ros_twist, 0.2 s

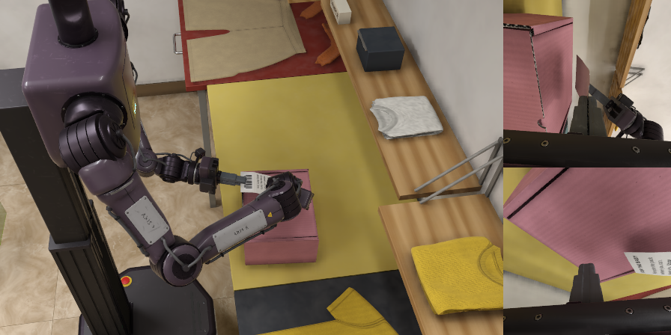R 524 -51 176, 30 45 -84, -82 57 1, 0. L 381 33 179, 95 -31 -7, 7 -1 100, 0. Base. Camera 272 -982 1397, 9 65 -75, 99 -14 -1

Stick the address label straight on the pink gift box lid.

right_twist: {linear: {x: 0.000, y: -0.003, z: 0.000}, angular: {x: 0.00, y: 0.00, z: 0.00}}
right_gripper: {position: 0.000}
left_twist: {linear: {x: 0.078, y: -0.083, z: -0.019}, angular: {x: -0.03, y: -0.20, z: 0.10}}
left_gripper: {position: 0.000}
cmd_vel: {linear: {x: 0.000, y: 0.000}, angular: {z: 0.00}}
